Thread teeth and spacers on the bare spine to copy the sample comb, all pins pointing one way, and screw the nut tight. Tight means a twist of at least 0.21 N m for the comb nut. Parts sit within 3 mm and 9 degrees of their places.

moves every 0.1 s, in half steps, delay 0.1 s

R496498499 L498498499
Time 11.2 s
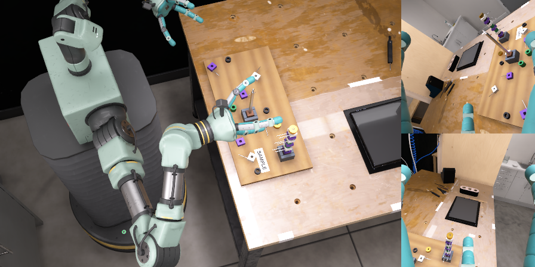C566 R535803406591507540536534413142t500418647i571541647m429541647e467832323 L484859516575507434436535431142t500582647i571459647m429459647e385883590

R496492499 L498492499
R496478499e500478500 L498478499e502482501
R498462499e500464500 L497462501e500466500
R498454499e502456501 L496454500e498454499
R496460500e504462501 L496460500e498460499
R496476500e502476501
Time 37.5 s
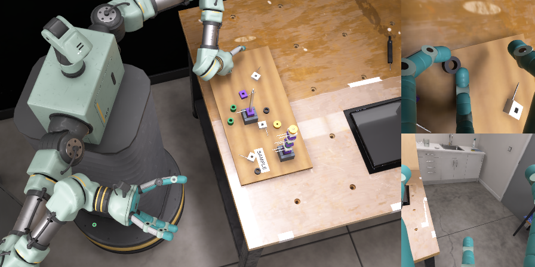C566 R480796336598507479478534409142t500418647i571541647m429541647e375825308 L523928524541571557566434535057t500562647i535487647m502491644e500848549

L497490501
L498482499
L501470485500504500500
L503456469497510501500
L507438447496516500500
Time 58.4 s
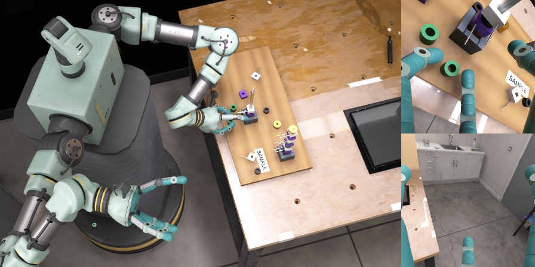C566 R480796336598507479478535409142t500418647i571541647m429541647e375825308 L521923455576562519564425484059t500562647i537478647m493496646e512857497

L497520503
L499514502
hold
hold
hold
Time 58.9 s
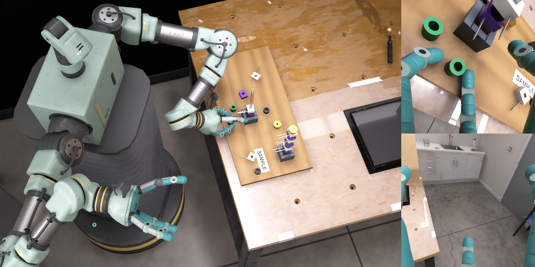C566 R480796336598507479478534409142t500418647i571541647m429541647e375825308 L521927456576562519564425484059t500562647i537478647m493496646e511861498

hold
Li488507500
hold
Li489507500
hold
hold
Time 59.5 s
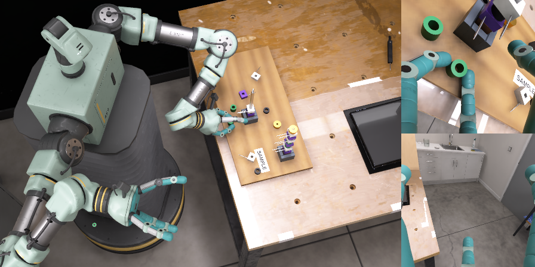C566 R480796336598507479478535409142t500418647i571541647m429541647e375825308 L521927456576562519564425484051t500562647i527484647m493496646e511861498

Li496502499
Li495503499m501499501
Li494503498
Lm503499501
Lm504499499
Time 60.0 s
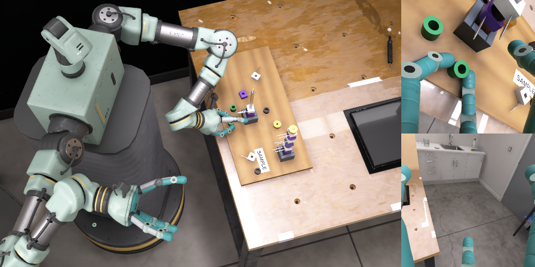C566 R480796336598507479478535409142t500418647i571541647m429541647e375825308 L521927456576562519564425484050t500562647i524487647m492496648e511861498

Li496500498m506499497
hold
hold
hold
hold
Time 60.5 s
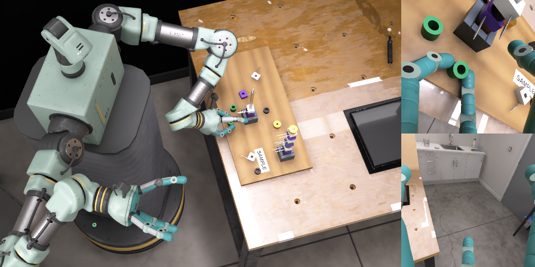C566 R480796336598507479478535409142t500418647i571541647m429541647e375825308 L521927455576562519564425484050t500562647i525486646m493496647e511861498

hold
hold
L495496502
hold
hold
hold
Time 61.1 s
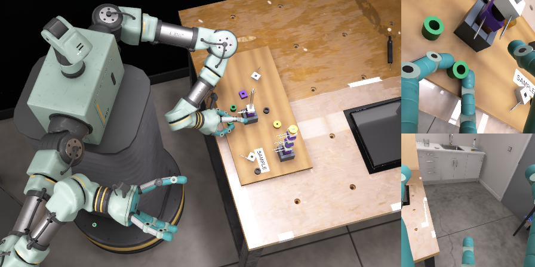C566 R480796336598507479478534409142t500418647i571541647m429541647e375825308 L521927456576562519564425484050t500562647i525485646m493496647e511861497

hold
L499492502
L499482502
L501466503
L500448504
L504422506498500499500
L508402507e516394497
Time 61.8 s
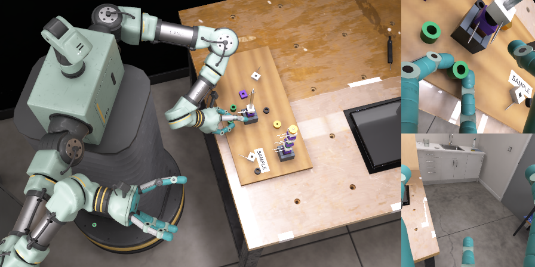C566 R480796336598507479478534409142t500418647i571541647m429541647e375825308 L521923456576562519564425484050t500562647i525485646m493496647e512857497

L514384509498500499500
L517376511
L521372512498500499500
L523370513e498402546
L527370514498498499500
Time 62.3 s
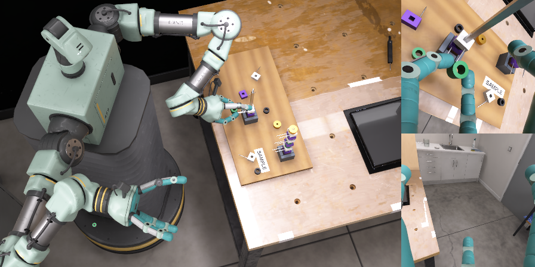C566 R480796336598507479478535409142t500418647i571541647m429541647e375825308 L524902457577562518564425484050t500562647i525485646m493496647e514836499

L529372513498498499500
L539378515
L545392517497500501500
L553420518
L554450520498500499500e496520561
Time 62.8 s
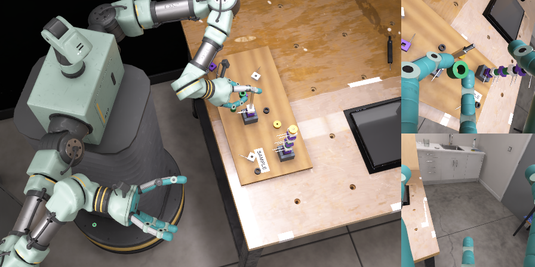C566 R480796336598507479478534409142t500418647i571541647m429541647e375825308 L531878459577562518564425486050t500562647i525485646m493496647e512819510

L541474515
L524488511
hold
hold
hold
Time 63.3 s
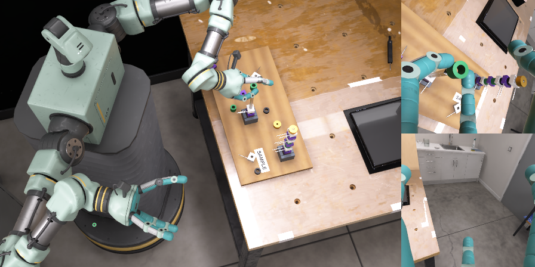C566 R480796336598507479478534409142t500418647i571541647m429541647e376825308 L538872461576562517564425486050t500562647i525485646m493496647e511821517

hold
L499504504
L499510504499500502500
L499518504
L497522503
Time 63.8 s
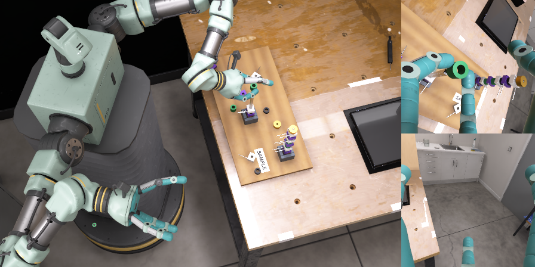C566 R480796336598507479478535409142t500418647i571541647m429541647e375825308 L538873461577562517564425486050t500562647i525485646m493496647e511822517

L497524503
L497526503
L497526503
L497528503
L499540502
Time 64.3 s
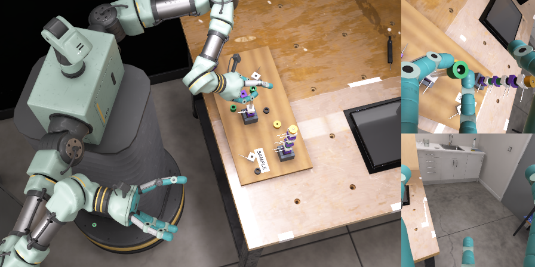C566 R480796336598507479478535409142t500418647i571541647m429541647e376825308 L538878461576563517565425486050t500562647i525485646m493496647e512826517

L499556502
L499578502e507578498
L497594503500502500500e502594501
L497602503e498602499
L497598503
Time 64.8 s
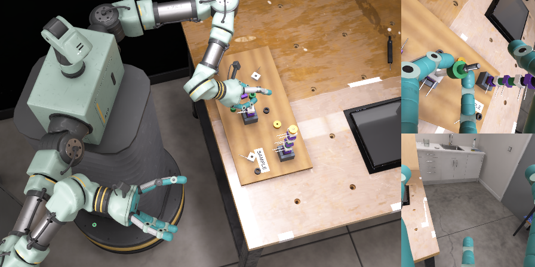C566 R480796336598507479478535409142t500418647i571541647m429541647e375825308 L538890461576563517565425486050t500562647i525485646m493496647e513836517

L497582503
L497562503
L497540503
L497526503
hold
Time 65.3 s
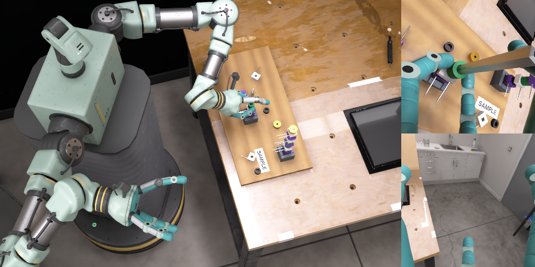C566 R480796336598507479478534409142t500418647i571541647m429541647e375825308 L538906461576563517565425486050t500562647i525485646m493496647e512850517

hold
hold
hold
Li512493500m499500500
hold
Li511493500
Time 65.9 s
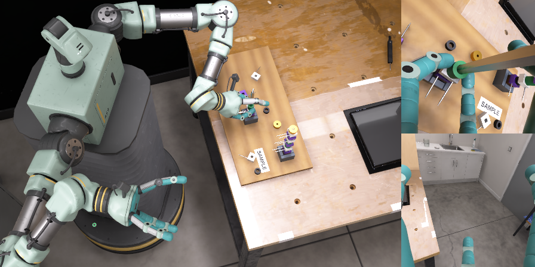C566 R480796336598507479478535409142t500418647i571541647m429541647e375825308 L538907461576563517565425486050t500562647i526485646m493496646e511852517

Li512493499
Li506497500
Li503499500m501500500
Li499501500
hold
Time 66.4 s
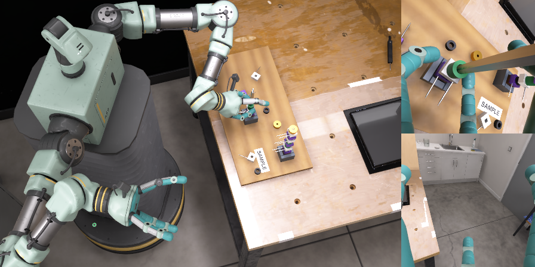C566 R480796336598507479478534409142t500418647i571541647m429541647e375825308 L538908462576563517565425486062t500562647i541476646m492496647e511852517

hold
L499490497
L494484493499498502500
L477484487499494508500
L453490482499488519500
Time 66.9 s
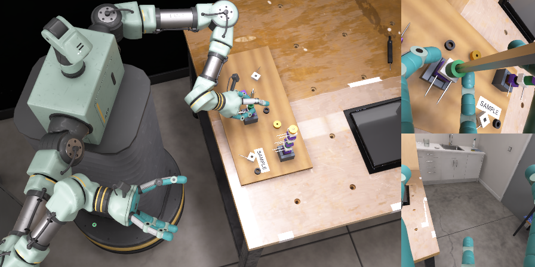C566 R480796336598507479478534409142t500418647i571541647m429541647e375825308 L538907461576563517565425486061t500562647i539477646m493496647e512851516

L425498478498478529500
L408502478495470537500i500500501
L404504489492458540500
L410506507489448541500
L423510533486438537500e501474498
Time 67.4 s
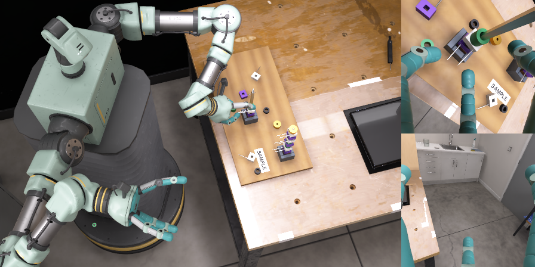C566 R480796336598507479478535409142t500418647i571541647m429541647e375825308 L523907457558577526580440501061t500562647i540477646m493496647e514842505

L437512555484428532500
L450514577485420529500
L461514592488414526500
L471514605494410521500
L477514611497406518500e484496594
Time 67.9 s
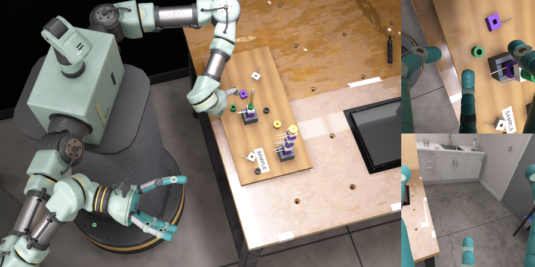C566 R480796336598507479478534409142t500418647i571541647m429541647e375824308 L511910470524589538578459547061t500562647i540477647m493496647e513837510

L482516617505404515500e480500597
L486518623510404512500
L489520626520404510500
L494520624527406508500
L497524621536410507500
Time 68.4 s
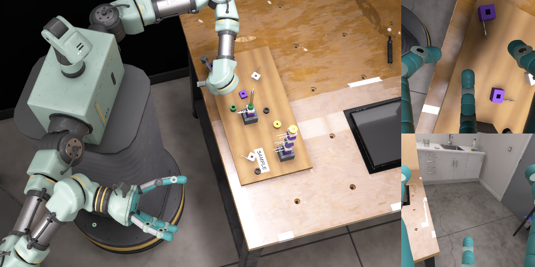C566 R480796336598507479478534409142t500418647i571541647m429541647e375825308 L507914493487587547538461584061t500562647i540477647m493496647e510836529

L501528616540414507500
L504530608547420507500
L508532599549428506500
L508528582545442504500
L506522564537456503500e506530485
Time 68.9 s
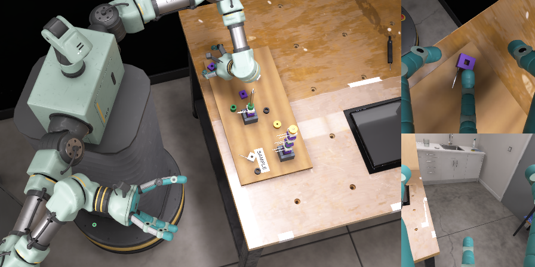C566 R480796336598507479478534409142t500418647i571541647m429541647e376825308 L507920514455571554493437578061t500562647i540477647m493496647e508837535

L503514542525474501500e504526489
Le503518493
L498500510506496500500
L499498504
hold
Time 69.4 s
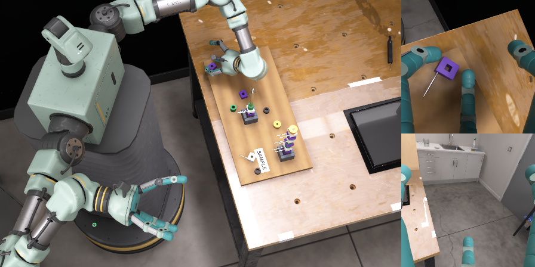C566 R480796336598507479478534409142t500418647i571541647m429541647e375825308 L507922521445563555483427566061t500562647i540477647m493496647e508840533

hold
L497510501
L497520501498498499500
L497528501
L497526501
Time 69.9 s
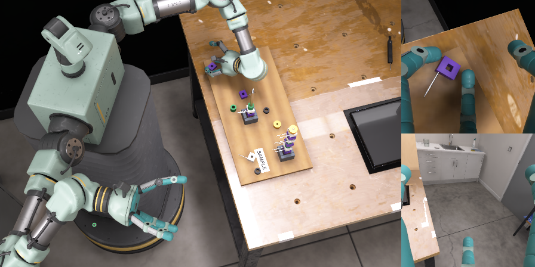C566 R480796336598507479478534409142t500418647i571541647m429541647e375825308 L507924521445563555483427566061t500562647i540477647m493496647e508841533

L497520501500500500500
L497514501
hold
hold
hold
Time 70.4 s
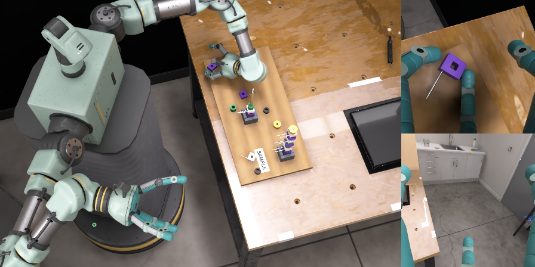C566 R480796336598507479478534409142t500418647i571541647m429541647e375825308 L507927521445563555483427566061t500562647i540477647m493496647e508844532

hold
Li490506500
hold
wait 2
Li495503499
Li493504499m501499500
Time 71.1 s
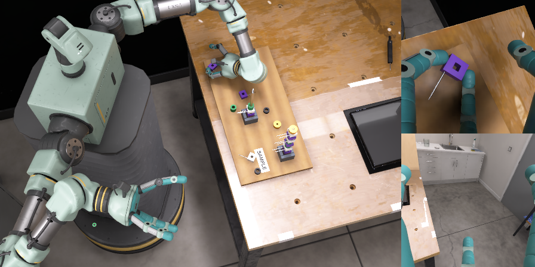C566 R480796336598507479478534409142t500418647i571541647m429541647e375825308 L507928521445563555483427566055t500562647i532482647m492496647e508844532

Li491504499
Li490504498m503498499
Lm505497498
Li492502497m507496497
hold
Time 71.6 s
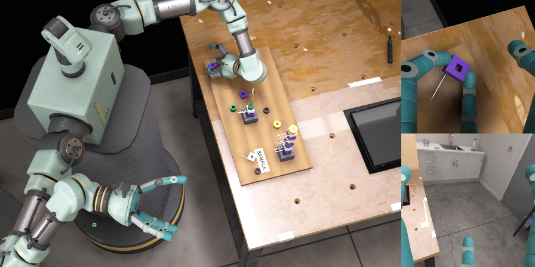C566 R480796336598507479478534409142t500418647i571541647m429541647e375825308 L507927521445563555483427566054t500562647i529484647m491497647e508844532

hold
hold
L499492502
L500484500498502499500
L504472491490510498500
